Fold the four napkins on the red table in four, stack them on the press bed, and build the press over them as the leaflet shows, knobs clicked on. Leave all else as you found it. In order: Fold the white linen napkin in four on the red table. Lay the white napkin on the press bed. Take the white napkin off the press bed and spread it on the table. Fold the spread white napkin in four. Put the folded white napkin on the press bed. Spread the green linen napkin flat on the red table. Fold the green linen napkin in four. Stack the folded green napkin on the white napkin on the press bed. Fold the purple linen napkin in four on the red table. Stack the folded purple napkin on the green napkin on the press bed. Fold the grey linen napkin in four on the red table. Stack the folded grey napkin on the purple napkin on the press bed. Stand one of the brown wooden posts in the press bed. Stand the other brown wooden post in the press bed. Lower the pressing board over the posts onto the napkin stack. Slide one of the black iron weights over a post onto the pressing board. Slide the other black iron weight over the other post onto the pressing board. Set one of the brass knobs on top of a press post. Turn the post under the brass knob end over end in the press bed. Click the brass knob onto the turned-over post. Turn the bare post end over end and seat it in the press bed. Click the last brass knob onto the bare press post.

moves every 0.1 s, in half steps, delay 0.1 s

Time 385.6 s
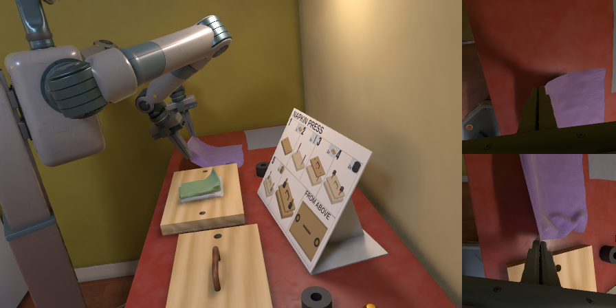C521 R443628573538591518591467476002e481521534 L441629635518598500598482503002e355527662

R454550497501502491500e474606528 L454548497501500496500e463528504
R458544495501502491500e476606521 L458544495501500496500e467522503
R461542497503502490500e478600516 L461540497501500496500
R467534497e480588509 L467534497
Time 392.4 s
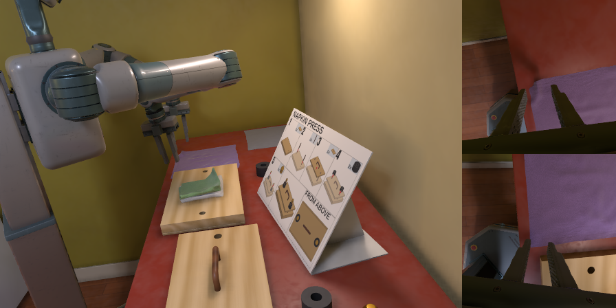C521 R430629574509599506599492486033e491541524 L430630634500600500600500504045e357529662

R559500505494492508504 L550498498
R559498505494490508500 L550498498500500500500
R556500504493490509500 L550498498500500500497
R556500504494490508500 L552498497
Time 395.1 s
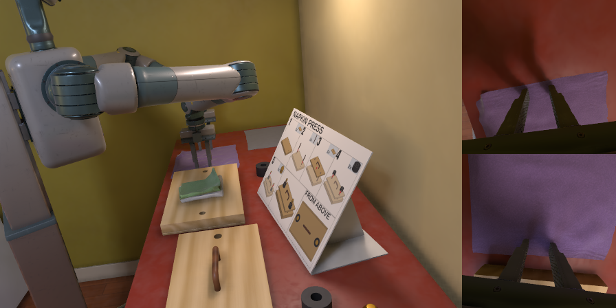C521 R456644577500600500600500500040e500549510 L454643634500600499600500504039e382536656

R499506498 L499506498
R499506498500500500494 L499506498
L499506498
R499504498
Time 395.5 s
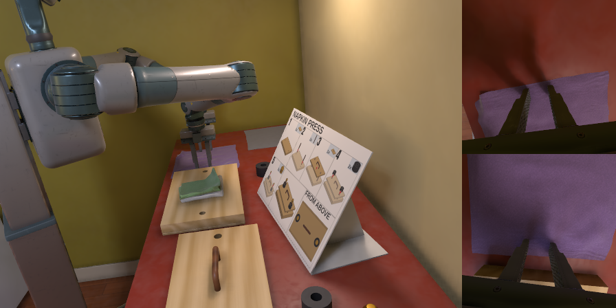C521 R456644577500600500600500500040e500549510 L454644634500600499600500504035e382536655

hold
R501504497500500500495 L499504498500500500494
hold
hold
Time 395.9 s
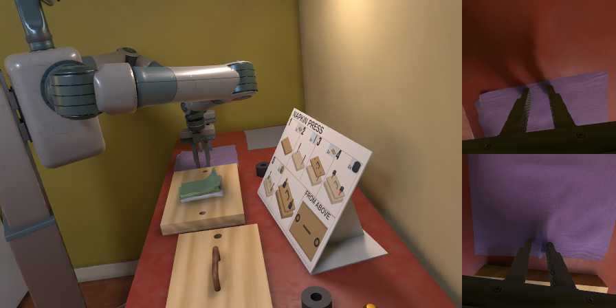C521 R456644577500600500600500500029e500549510 L454644634500600500600500504029e382537655

R499504496
R499504496500500500495 L499504498501500502495
hold
R499504496500500500495 L497504499500500500495
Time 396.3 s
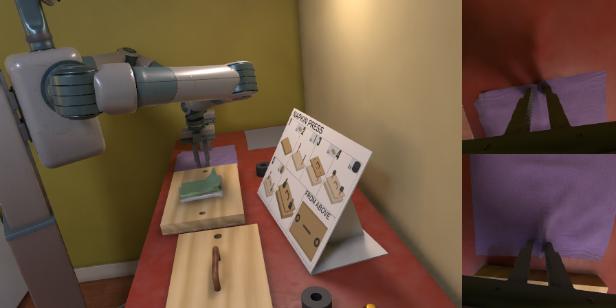C521 R456644577500600500600500500024e500549510 L454644634500600500600500504024e382536655

hold
R499504498500500500494 L497504497500500500495
hold
R499504498500500500493 L497504497501500502493
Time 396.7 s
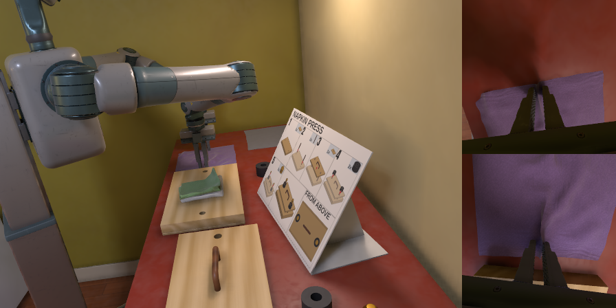C521 R456644577500600500600500500014e500549510 L454644634500600500600500504014e382536655

R499504496501500502493 L497504497500500500493
R499504496501500502495 L497504497498500501495
hold
hold
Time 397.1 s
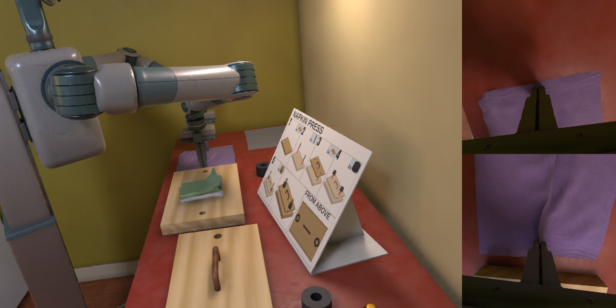C521 R456644577500600500600500499002e500549510 L454644634500600499600500504002e382537655

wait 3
R499502496
hold
R499504496
hold
hold
R499492496 L499492498
R499478496 L499478498
R499458498 L499458498
R501442497 L501440496503500501500
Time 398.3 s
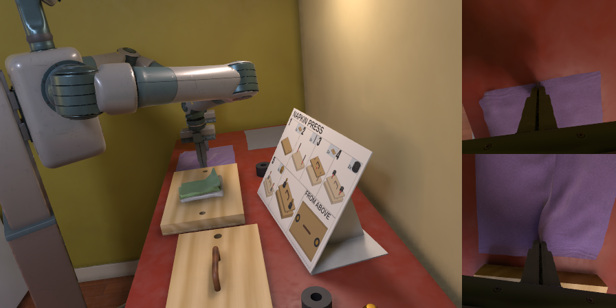C521 R456643577499600500600501500002e501547510 L454643634500600499600500504002e381535656

R501432496501498497500 L501432496
R502430495 L503430497
R505430496 L503430497e499462498
R506430498 L506430498
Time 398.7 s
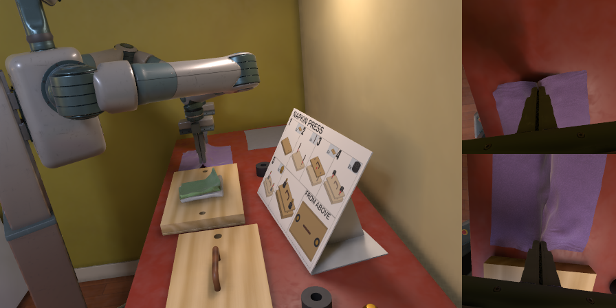C521 R457632577500600500600500500002e502540509 L455632634499600500600501504002e380529656

R508428497 L507426496500502500500
R511424494 L511424494
R514424493 L514422493
R516426492e507450485 L517426494
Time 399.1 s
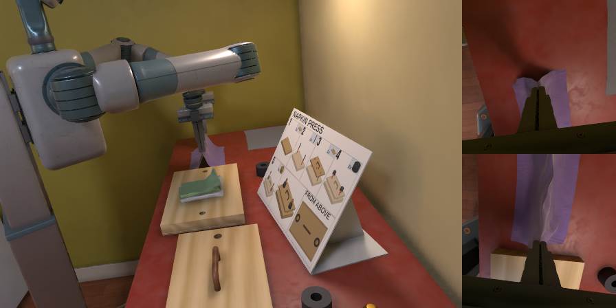C521 R458620577500600500600500500002e504533507 L456620634500600500600500503002e379523656

R519434493 L521432495
R524442496 L526440495
R530454496 L530454496
R540464499500502500500 L539464497
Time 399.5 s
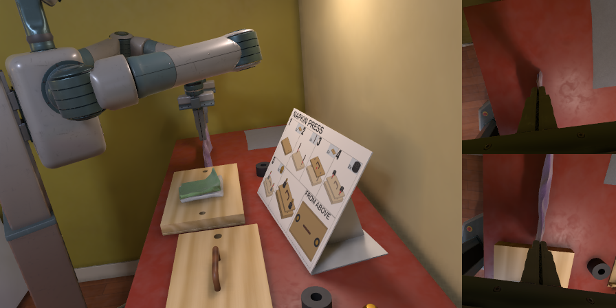C521 R462609576500600500600500500002e505526504 L460609633500600500600500503002e381518655

R552472499 L552472497
R563478499500502500500 L563476499
R569486497500504500500 L570484499
R569494497 L568492500
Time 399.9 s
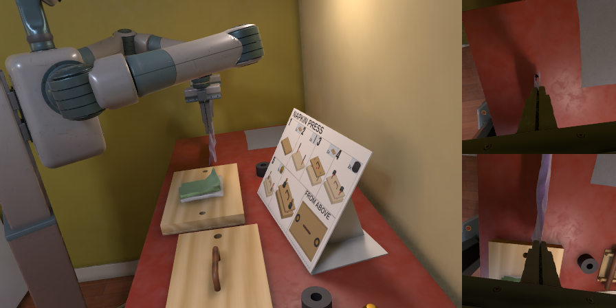C521 R471605576500600500600500499002e507524500 L469605633499600500600501503002e389517651

R561504500 L563504499e561506468
R555510500499502498500 L554512498e555510470
R544514500499502498500 L544514498e547516475
R533514497 L532514500e536518481
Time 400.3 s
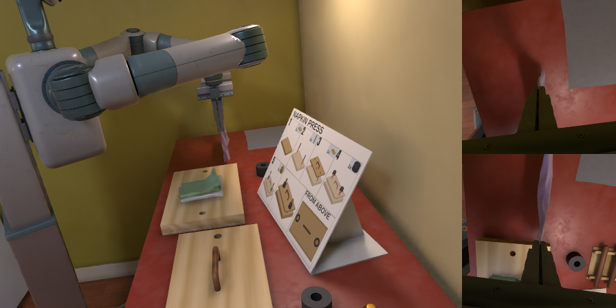C521 R481606577500600500600500498002e508526497 L479606634499600500600501503002e398518647

R518510498502502499500 L519508500e523514488
hold
hold
hold
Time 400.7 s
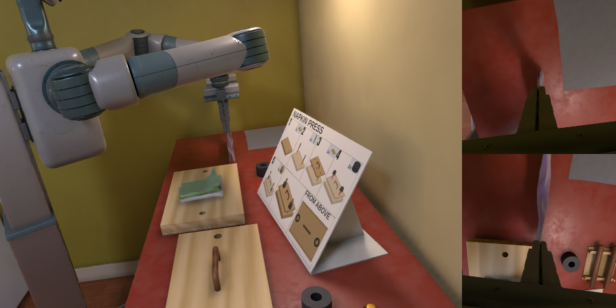C521 R484608577500600500600500497002e508527496 L482607634499600500600501503002e400520646

hold
R499498498
hold
hold
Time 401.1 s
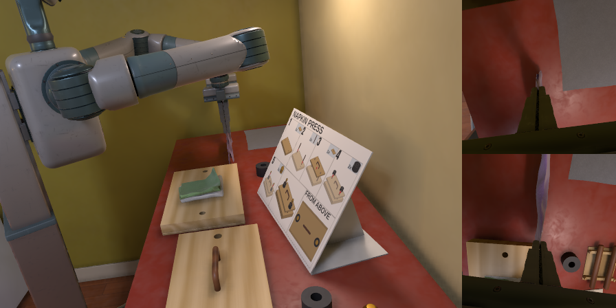C521 R484608577500600500600500497002e508527496 L482607634500600500600500503002e400520645

hold
hold
hold
hold
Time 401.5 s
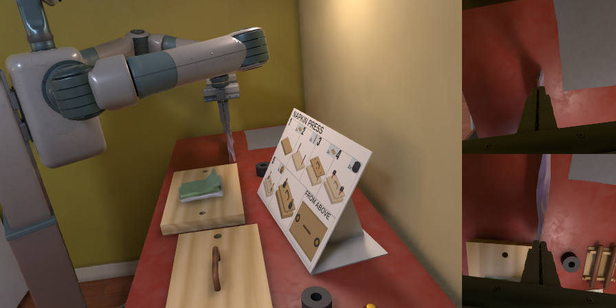C521 R484607577500600500600500497002e508527496 L482607634500600500600500503002e400520645

hold
hold
hold
hold
